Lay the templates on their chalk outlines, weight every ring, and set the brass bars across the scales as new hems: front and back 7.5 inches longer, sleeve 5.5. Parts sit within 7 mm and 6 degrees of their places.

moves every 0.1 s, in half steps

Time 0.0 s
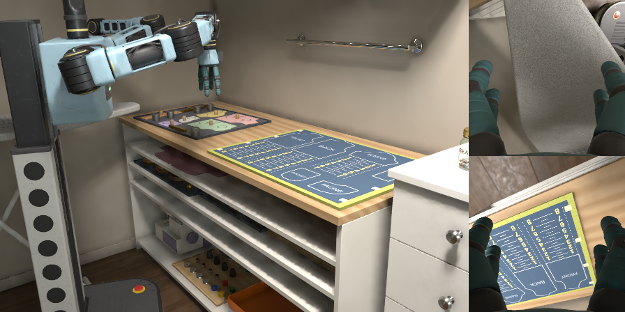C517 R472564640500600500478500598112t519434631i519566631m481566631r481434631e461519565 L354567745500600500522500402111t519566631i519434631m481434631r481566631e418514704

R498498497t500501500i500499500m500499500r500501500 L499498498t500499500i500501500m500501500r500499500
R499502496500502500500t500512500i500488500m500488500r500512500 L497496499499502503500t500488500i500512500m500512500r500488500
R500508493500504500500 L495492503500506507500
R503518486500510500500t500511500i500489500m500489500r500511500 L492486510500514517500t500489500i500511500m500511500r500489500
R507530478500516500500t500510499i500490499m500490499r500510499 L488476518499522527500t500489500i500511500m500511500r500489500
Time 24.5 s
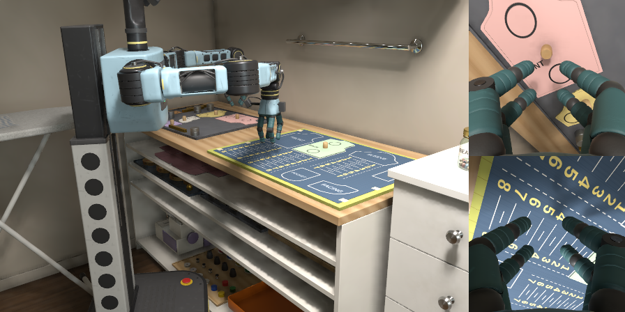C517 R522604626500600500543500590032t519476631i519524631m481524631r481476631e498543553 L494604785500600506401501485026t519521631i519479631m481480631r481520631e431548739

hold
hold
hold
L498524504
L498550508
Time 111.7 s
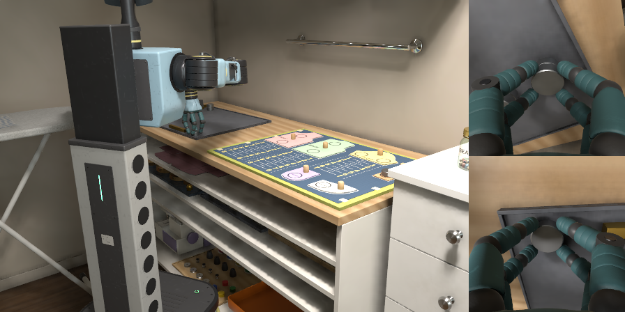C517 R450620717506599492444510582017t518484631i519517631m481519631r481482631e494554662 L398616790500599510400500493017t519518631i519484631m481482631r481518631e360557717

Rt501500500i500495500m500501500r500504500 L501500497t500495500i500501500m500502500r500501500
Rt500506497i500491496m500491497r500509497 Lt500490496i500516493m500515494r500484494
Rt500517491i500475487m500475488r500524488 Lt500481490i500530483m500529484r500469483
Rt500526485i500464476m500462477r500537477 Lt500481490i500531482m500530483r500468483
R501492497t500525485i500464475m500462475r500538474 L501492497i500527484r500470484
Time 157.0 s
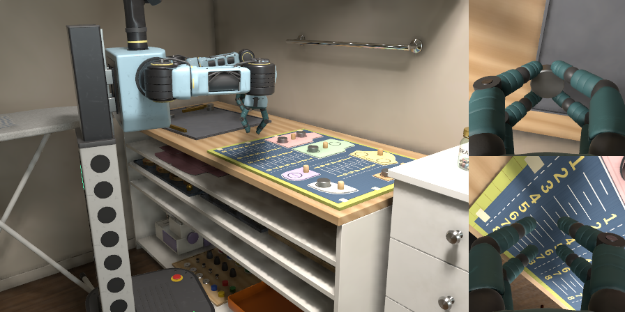C517 R509604657488599501599512492022t519481631i519519631m481519631r481481631e511547580 L507604750500600500423500564008t520512629i519488630m481487629r481514629e432556733

Li501536475m501534476r501464475 B500499499
Li501536475m501534476r501464475 B502492490
Li501536475m501534476r501464475 B505480473
Li501536475m501534476r501464475 B508466455
Li501536475m502534476r501464475 B510456442
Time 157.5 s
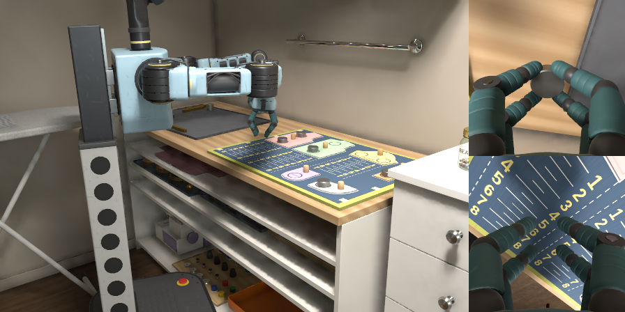C517 R519604639489599501598511483022t519481631i519519631m481519631r481481631e513547566 L525604733500600499430501571008t520512629i519488630m481487629r481514629e445556724

Li502536474m502534476r502464475 B511451437
Li502536474m502534476r502464475 B510453438
L492498503i502536474m502534476r502464475 B509459446
Li502536474m502534476r502464475 B506471461
Li502536474m502535476r502464475 B503485480
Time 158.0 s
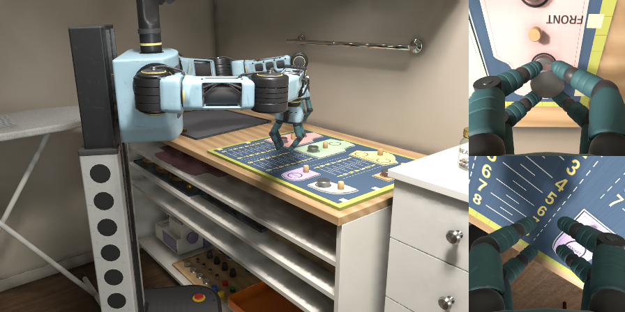C517 R533604598489599505593512466022t519481631i519519631m481519631r481481631e513547526 L556604689500600500444500583008t520512629i519488630m481487629r481514629e478556695

Li502536474m502535476r502464475 B504493488
Li502536474m502535476r502464475 B512488479
Li502536474m502534476r502464475 B522477461
Li502536474m502534476r502464475 B529466445
Li502536474m502534476r502464475 B533461437
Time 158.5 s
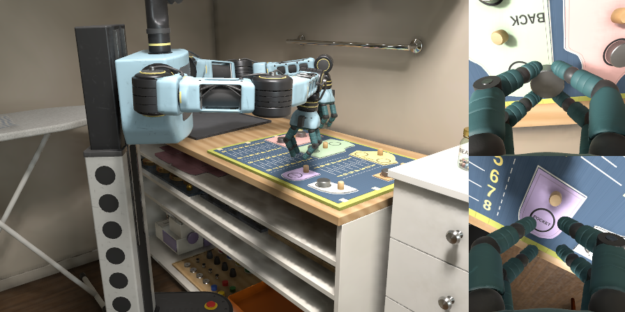C517 R545604575489599505588512454022t519481631i519519631m481519631r481481631e515548507 L579605662500600499455500589008t520512629i519488630m481487629r481514629e499556679

Li502536474m502535476r502464475 B534460437
Li502536474m502535476r502464475 B530465444
Li502536475m502535476r502464475 B522474458
Li502536475m502535476r502464475 B512486476
Li502536475m502535476r502464475
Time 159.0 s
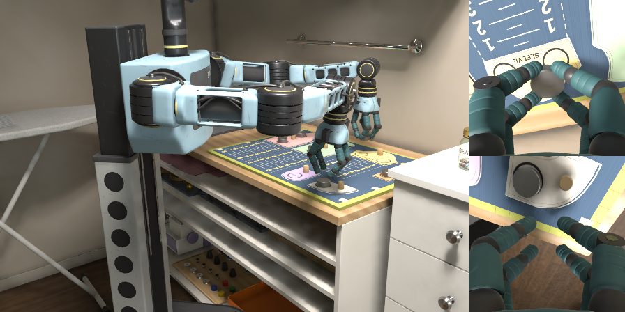C517 R554604542490599508580512441022t519481631i519519631m481519631r481481631e514547477 L602604622500600500469500595008t520512629i519488630m481487629r481514629e528556649

Li502536475m502535476r502464475
Li502536475m502535476r502464475
Lt497479490i502536475m502535476r502464475
Li502536475m502535476r502464475
Li502536475m502535476r502464475
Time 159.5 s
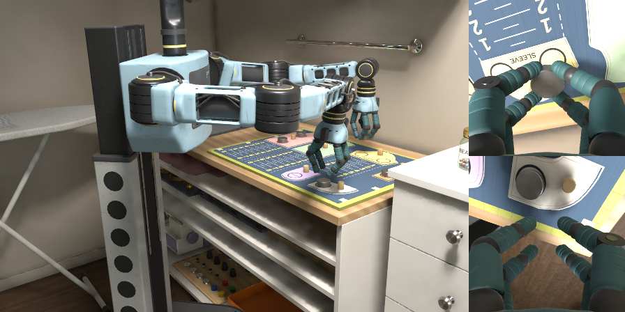C517 R554604543490599507580512441022t519481631i519519631m481519631r481481631e514547477 L601604624500600500469500595008t519512629i519488630m481487629r481514630e529556649

Lt498479489i502536475m502535476r502464475
Li502535475m502535476r502464475
Li502535475m502535476r502464475
Li502535475m503535476r502464475
Li503535475m503535476r503464475
